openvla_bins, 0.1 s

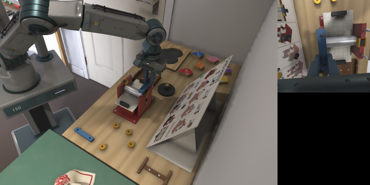R 42 -47 865, -4 70 71, -85 -40 34, 17. Base. Camera 753, 3 -70 -71

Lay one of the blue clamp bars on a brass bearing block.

128 129 130 128 128 128 0 128 128 128
